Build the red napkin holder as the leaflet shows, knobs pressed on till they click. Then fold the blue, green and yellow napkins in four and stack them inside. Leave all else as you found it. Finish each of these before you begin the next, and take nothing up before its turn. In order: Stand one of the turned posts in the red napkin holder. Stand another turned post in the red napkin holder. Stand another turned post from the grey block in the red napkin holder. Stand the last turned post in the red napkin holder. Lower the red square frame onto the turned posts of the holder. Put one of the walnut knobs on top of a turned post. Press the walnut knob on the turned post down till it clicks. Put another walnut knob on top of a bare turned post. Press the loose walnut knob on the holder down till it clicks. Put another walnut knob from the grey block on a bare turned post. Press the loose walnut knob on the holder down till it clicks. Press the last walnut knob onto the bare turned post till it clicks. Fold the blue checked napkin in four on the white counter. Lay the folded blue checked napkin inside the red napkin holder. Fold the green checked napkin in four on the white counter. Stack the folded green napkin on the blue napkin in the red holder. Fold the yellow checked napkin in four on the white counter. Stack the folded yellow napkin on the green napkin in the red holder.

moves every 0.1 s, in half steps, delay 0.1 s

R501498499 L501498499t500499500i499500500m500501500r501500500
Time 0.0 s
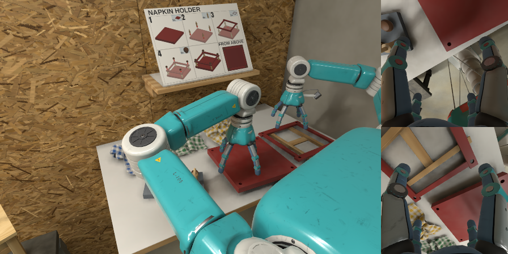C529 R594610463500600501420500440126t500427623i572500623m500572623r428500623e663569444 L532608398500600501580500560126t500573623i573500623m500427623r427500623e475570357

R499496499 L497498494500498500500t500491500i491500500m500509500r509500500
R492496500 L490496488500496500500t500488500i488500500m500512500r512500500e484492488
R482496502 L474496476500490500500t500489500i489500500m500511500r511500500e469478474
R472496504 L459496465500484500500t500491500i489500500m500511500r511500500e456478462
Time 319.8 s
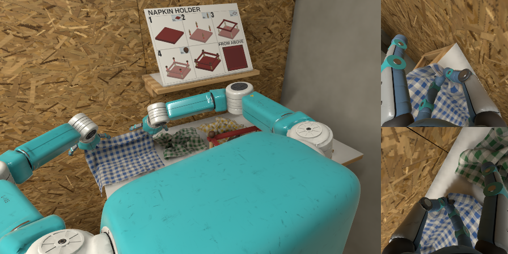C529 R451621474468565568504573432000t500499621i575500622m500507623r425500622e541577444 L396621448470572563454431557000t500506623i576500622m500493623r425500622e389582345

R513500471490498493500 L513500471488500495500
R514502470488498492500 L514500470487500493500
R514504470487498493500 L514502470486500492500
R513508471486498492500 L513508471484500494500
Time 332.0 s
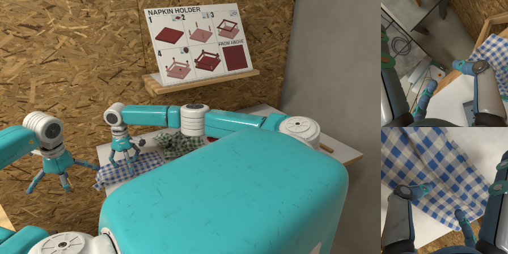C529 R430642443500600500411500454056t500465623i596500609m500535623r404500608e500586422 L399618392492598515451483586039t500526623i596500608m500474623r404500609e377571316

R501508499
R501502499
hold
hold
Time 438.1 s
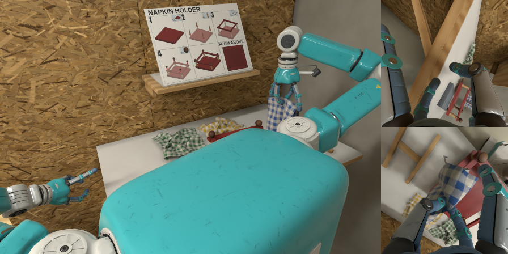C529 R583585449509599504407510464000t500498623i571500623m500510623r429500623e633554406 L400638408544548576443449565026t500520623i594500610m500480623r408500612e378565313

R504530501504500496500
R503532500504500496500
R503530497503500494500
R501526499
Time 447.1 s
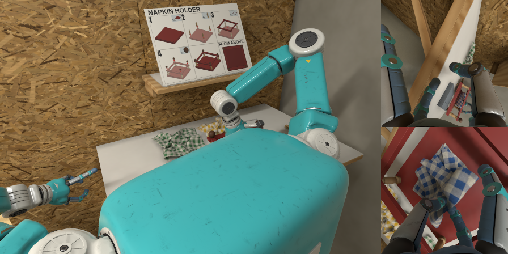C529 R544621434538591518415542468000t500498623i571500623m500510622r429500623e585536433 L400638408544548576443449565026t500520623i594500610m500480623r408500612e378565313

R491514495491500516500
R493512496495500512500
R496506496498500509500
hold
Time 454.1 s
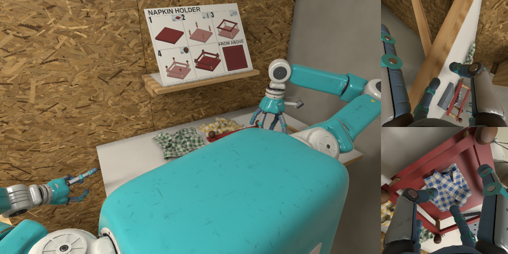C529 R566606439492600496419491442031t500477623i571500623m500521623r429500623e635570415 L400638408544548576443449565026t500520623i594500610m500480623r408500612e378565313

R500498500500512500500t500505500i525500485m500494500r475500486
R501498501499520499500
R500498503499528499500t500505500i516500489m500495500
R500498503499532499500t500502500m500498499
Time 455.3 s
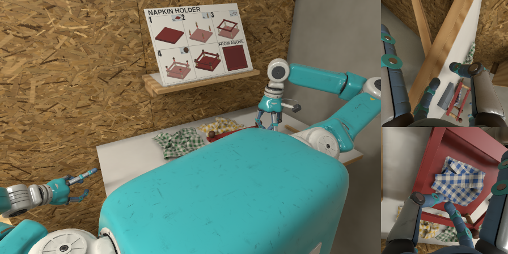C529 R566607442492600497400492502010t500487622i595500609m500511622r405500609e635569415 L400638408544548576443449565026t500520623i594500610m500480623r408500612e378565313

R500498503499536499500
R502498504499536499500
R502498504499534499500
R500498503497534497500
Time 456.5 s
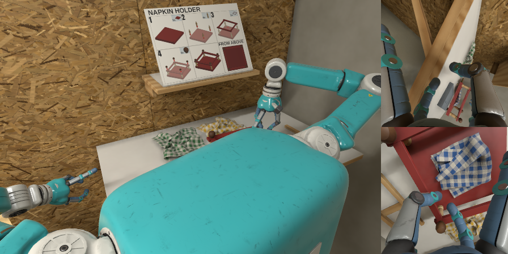C529 R566607445493600497434498575016t500485623i596500608m500514623r404500608e633566416 L400638408544548576443449565026t500520623i594500610m500480623r408500612e378565313

R500498503499534499500
R500500503499534499500
R502502504499532499500
R502510504497526500500
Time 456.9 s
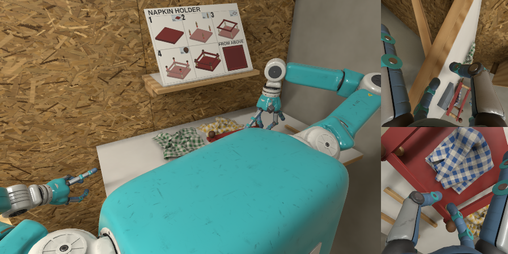C529 R566608447494600497455500589016t500485623i596500608m500514623r404500608e633566416 L400638408544548576443449565026t500520623i594500610m500480623r408500612e378565313

R500520503497518500500
R500532500499510499500
R501540499
R500544500
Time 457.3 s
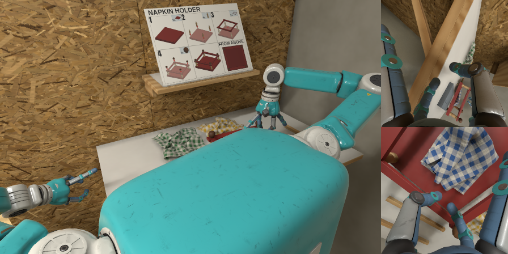C529 R566613447494600496463501593016t500485623i596500608m500514623r404500608e633566416 L400638408544548576443449565026t500520623i594500610m500480623r408500612e378565313

R500544500501500501500
R500544500
R501540499
R501528499
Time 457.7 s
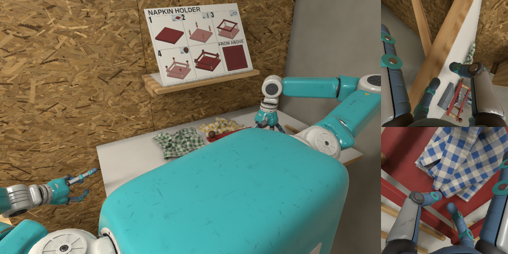C529 R566625447494600497463501593016t500485623i596500608m500514623r404500608e633567416 L400638408544548576443449565026t500520623i594500610m500480623r408500612e378565313

R500516500
R500506500
hold
hold
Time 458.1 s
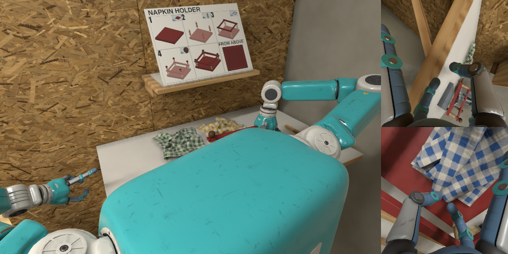C529 R566627447494600497463500593016t500485623i596500608m500514623r404500608e633566416 L400638408544548576443449565026t500520623i594500610m500480623r408500612e378565313

R503500500
R503506500
R503512500e501512501
R503516500e500512503
R503518500
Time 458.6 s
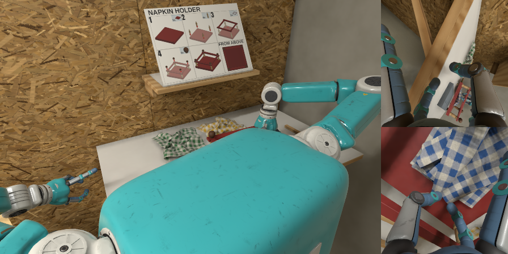C529 R566630448494600497463501593016t500485623i596500608m500514623r404500608e633568416 L400638408544548576443449565026t500520623i594500610m500480623r408500612e378565313

R503518500
R503514500
R503508500
hold
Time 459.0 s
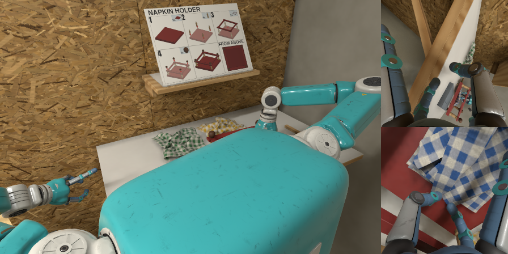C529 R567634448494600497463501593016t500485623i596500608m500514623r404500608e633568416 L400638408544548576443449565026t500520623i594500610m500480623r408500612e378565313

hold
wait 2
R500500500
hold
R501502499
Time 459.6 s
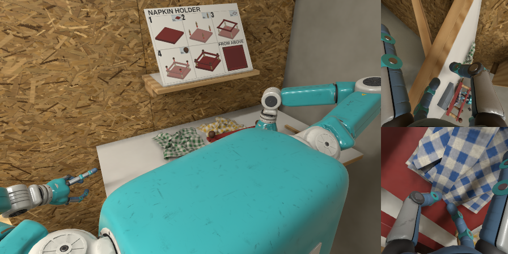C529 R567634448494600497463500593016t500485623i596500608m500514623r404500608e633568416 L400638408544548576443449565026t500520623i594500610m500480623r408500612e378565313

hold
R501502499
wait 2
R500498500
Rt500499501m500502501
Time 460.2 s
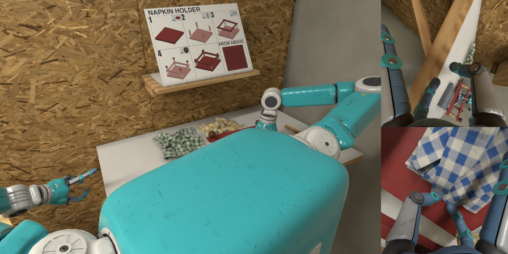C529 R567634448494600497463500593015t500486623i596500608m500514623r404500608e633568417 L400638408544548576443449565026t500520623i594500610m500480623r408500612e378565313

hold
R501498499
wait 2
R500498500
Rm500502501
hold
Rt500491500m500510500
Rt500481500m500521500
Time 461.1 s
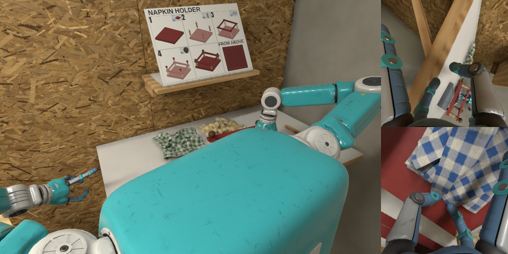C529 R567634448494600497463501593016t500485623i596500608m500515623r404500608e633568417 L400638408544548576443449565026t500520623i594500610m500480623r408500612e378565313

Rt500472498m500530498
Rt500474498m500528498
Rt500481497m500514499
Rt500499500m500500501
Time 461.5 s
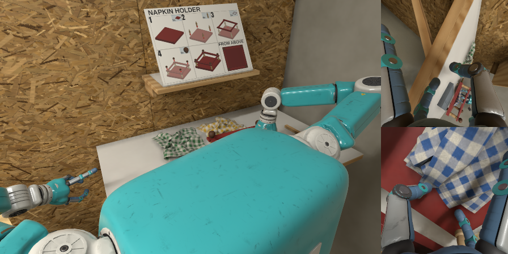C529 R567634448494600497463500593065t500461622i596500608m500539622r404500608e633568417 L400638408544548576443449565026t500520623i594500610m500480623r408500612e378565313

Rt500507501m500493501
Rt500510502
hold
hold
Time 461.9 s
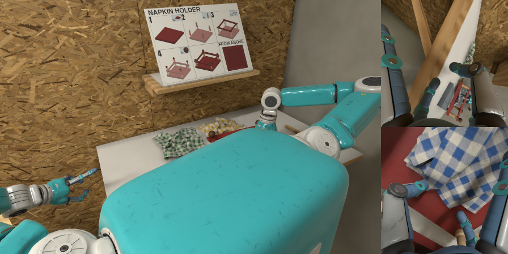C529 R567634448494600497463500593063t500462623i596500608m500538623r404500608e633568417 L400638408544548576443449565026t500520623i594500610m500480623r408500612e378565313

hold
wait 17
R501496496t500507500m500493500
R501494496t500512500m500488500
R503488494
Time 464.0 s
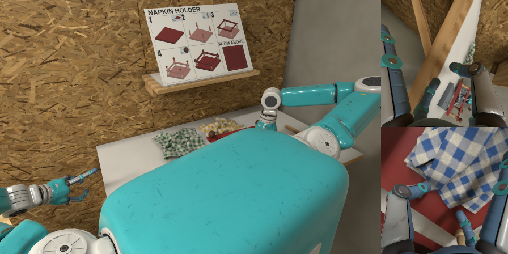C529 R567634448494600497463501593059t500464623i596500608m500536623r404500608e633568417 L400638408544548576443449565026t500520623i594500610m500480623r408500612e378565313

R502484491t500510497i498500501m500485496r502500502
R504488490499496501500t500502500i501500500m500498500r500500501
R505492488499492501500t500510496i499500501m500486495r502500501
R504496490500494500500t500521490i498500502m500473485r504500503
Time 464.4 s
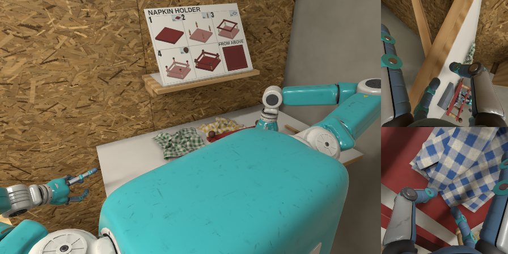C529 R567632446493600496461501592033t500476622i595500609m500523622r404500609e635570415 L400638408544548576443449565026t500520623i594500610m500480623r408500612e378565313

R504498493501496501500t500503499i500500501m500495499r500500499
Rt500491504i501500499m500510505r498500498
R501500499500498500500m500519509r495500495
R500504500
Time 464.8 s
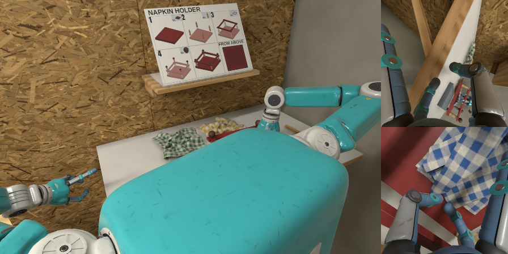C529 R568632445493600497459500591014t500484620i596500609m500512618r409500613e636571414 L400638408544548576443449565026t500520623i594500610m500480623r408500612e378565313

R501508499
R501508499i502500498
R500506497i502500498
hold
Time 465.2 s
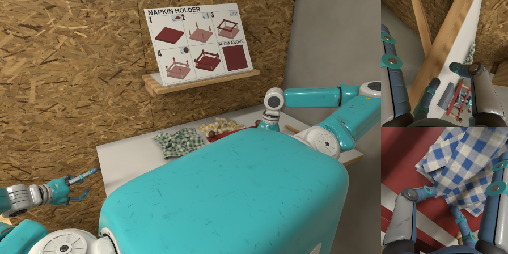C529 R568634445493600497458500591036t500475623i593500611m500524623r408500612e635571414 L400638408544548576443449565026t500520623i594500610m500480623r408500612e378565313

R500500500i502500498
Ri502500498
R501498499i502500498
Ri502500498
R501500499i502500498
R500502500
hold
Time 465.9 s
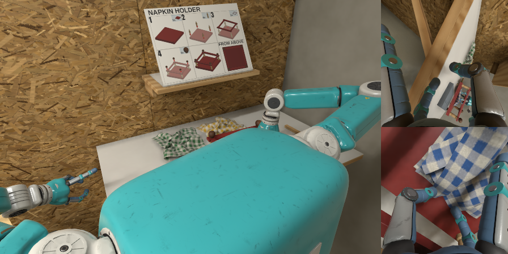C529 R568634445493600497458500591035t500475623i590500614m500524622r408500612e635571414 L400638408544548576443449565026t500520623i594500610m500480623r408500612e378565313

R501502499i504500497
Rm500502501
hold
Ri503500497
Ri503500497m500502502
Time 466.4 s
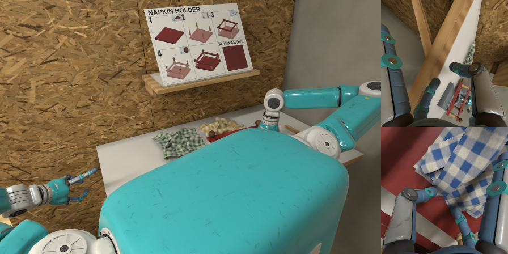C529 R568634445493600497458500591035t500475623i593500611m500524622r408500612e635571414 L400638408544548576443449565026t500520623i594500610m500480623r408500612e378565313

Rt500498500i503500497m500505502
Rt500488500i502500498m500515502
Rt500478499m500526500
Rt500475500m500539498
R500504500t500475500i502500498m500547495
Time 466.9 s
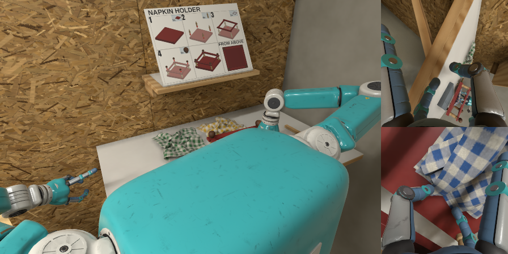C529 R568634445493600497458500591051t500465623i592500612m500529623r408500612e635571414 L400638408544548576443449565026t500520623i594500610m500480623r408500612e378565313

Ri502500498m500543492
R501502501i502500498m500531491
Rm500509497r496500496
Rm500488505r495500496
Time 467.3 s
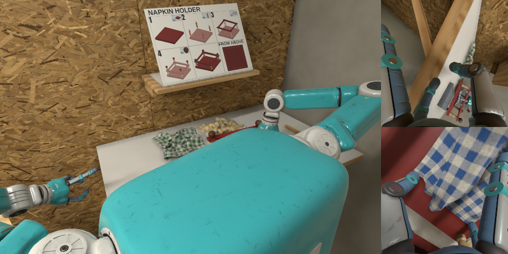C529 R568635445493600497458500591122t500441623i591500613m500577617r408500612e635571414 L400638408544548576443449565026t500520623i594500610m500480623r408500612e378565313

R500500497t500499499i504500497m500481507r496500496
R499502499m500483506r498500498
Rm500489503r497500497
R501502499i503500497m500490502r499500500
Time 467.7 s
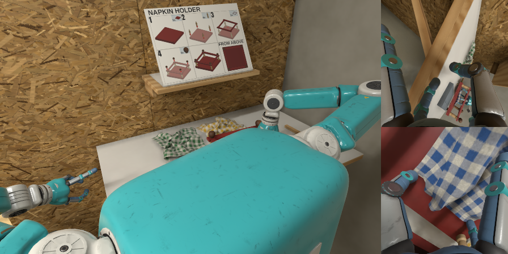C529 R567635445493600497458500591114t500439622i592500612m500567621r407500611e635570415 L400638408544548576443449565026t500520623i594500610m500480623r408500612e378565313

Ri503500497m500490502r497500498
R501504499t500501501i503500497m500489503
Ri502500498m500489503r497500497
Rt500504502i503500497m500486503r499500499
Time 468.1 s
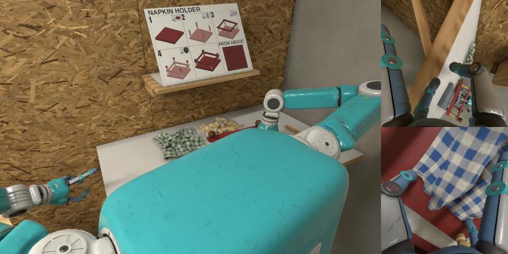C529 R567635446493600498458499591112t500439623i593500612m500564622r405500610e635570415 L400638408544548576443449565026t500520623i594500610m500480623r408500612e378565313

R503502497t500515502i501500499m500473502r501500500
Rt500526500i499500501m500458497r503500503
Rt500528498i497500503m500457494r505500504
R501506499t500491499i503500497m500512499r497500497
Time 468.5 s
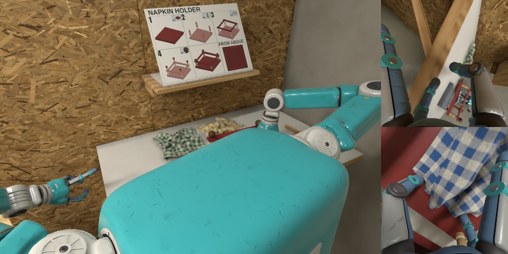C529 R567634445493600497458500591061t500457624i591500613m500532622r409500613e635570415 L400638408544548576443449565026t500520623i594500610m500480623r408500612e378565313

Rt500480498m500532500
R501502501t500473498i506500495m500534501r494500495
R503504500t500487498m500528499
Rt500499500i503500498m500518497
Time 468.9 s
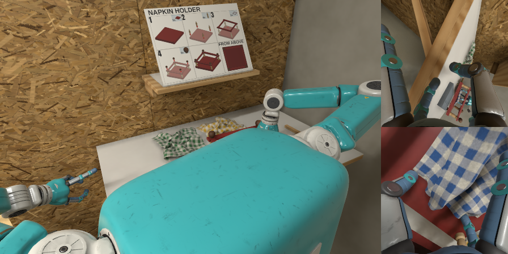C529 R567634445493600497458499591108t500436622i596500609m500557623r404500609e635570415 L400638408544548576443449565026t500520623i594500610m500480623r408500612e378565313

R500502500t500504501m500513498
Rm500507499
Rt500502501m500502500
R500500500m500499500
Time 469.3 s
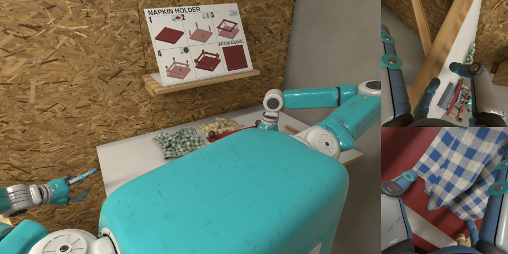C529 R567635446493600497458500591117t500439623i595500609m500569621r404500608e635570415 L400638408544548576443449565026t500520623i594500610m500480623r408500612e378565313

R500502500t500501500m500496501
Rt500502500m500494501
Rm500493502
Rt500503500m500492502
Rm500491502
Rt500503501m500490503
Rt500503501m500489503
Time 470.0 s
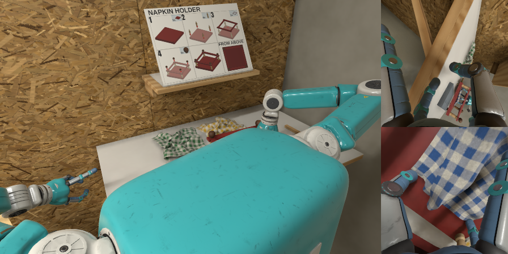C529 R567635446493600497458500591112t500440623i595500609m500565622r404500608e635570415 L400638408544548576443449565026t500520623i594500610m500480623r408500612e378565313

Rm500489503
R501504499t500503500m500489502
Rm500489502
Rt500503500m500489502
R503502497m500489502
R503498497m500489502
R503492497t500501500
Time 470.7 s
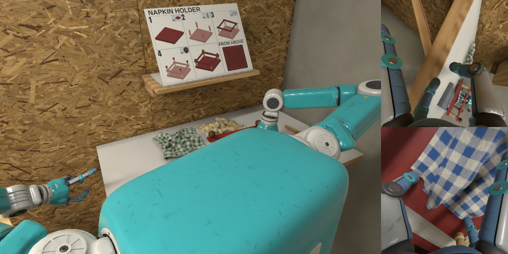C529 R567634446493600498458499591102t500443623i595500609m500558624r404500608e635570415 L400638408544548576443449565026t500520623i594500610m500480623r408500612e378565313

R503484497t500498500
R503478500m500498500
R503476500m500505499
R501478499m500507499
